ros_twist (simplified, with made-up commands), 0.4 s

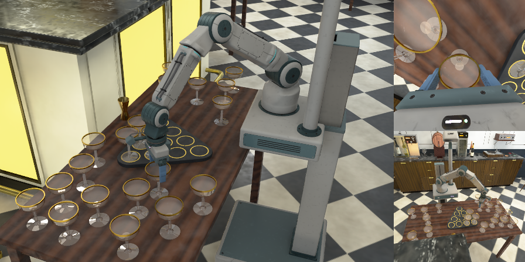R 395 481 106, 0 1 -100, 68 -73 0, 87. Base. Camera -89 1542 1015, 26 -80 -54, -95 -31 1

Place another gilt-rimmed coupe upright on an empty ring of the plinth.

twist: {linear: {x: 0.000, y: -0.002, z: 0.022}, angular: {x: 0.00, y: 0.00, z: 0.00}}
gripper: {position: 0.083}
cmd_vel: {linear: {x: 0.000, y: 0.000}, angular: {z: 0.000}}
